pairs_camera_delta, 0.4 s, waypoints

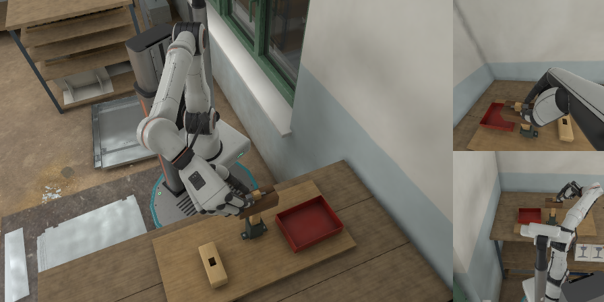R 55 123 868, 67 31 67, 29 73 -62, 5, tips 21 47 176, 22 84 178, 9 62 106, -14 57 94, -30 56 85. Camera 1031, -4 -63 -78

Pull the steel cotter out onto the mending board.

position x=-5 y=+2 z=-1 grip=-5 thumb thumb_x=+0 thumb_y=+5 thumb_z=+0 index index_x=+0 index_y=-6 index_z=+0 middle middle_x=+0 middle_y=+0 middle_z=+0 ring ring_x=-1 ring_y=+0 ring_z=+0 little little_x=+0 little_y=+0 little_z=+0
